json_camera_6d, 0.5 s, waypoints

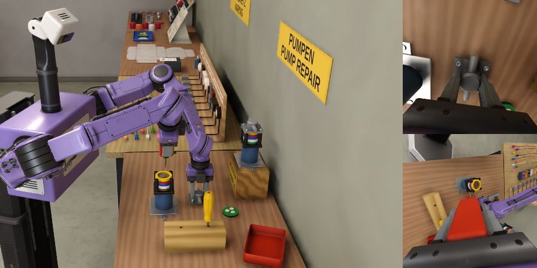R -101 32 1318, -10 51 85, -8 -86 51, 46. L -9 226 1665, -4 90 43, 99 -1 12, 38. Base. Camera 938, 4 -90 -43
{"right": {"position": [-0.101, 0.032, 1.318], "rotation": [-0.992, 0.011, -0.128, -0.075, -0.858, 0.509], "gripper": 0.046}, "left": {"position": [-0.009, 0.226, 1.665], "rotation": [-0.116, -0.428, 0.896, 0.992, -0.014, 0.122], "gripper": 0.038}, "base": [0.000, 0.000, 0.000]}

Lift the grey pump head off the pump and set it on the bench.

{"right": {"position": [-0.102, 0.031, 1.317], "rotation": [-0.992, 0.012, -0.128, -0.075, -0.858, 0.508], "gripper": 0.036}, "left": {"position": [-0.010, 0.227, 1.665], "rotation": [-0.117, -0.426, 0.897, 0.992, -0.016, 0.122], "gripper": 0.029}, "base": [0.000, 0.000, 0.000]}
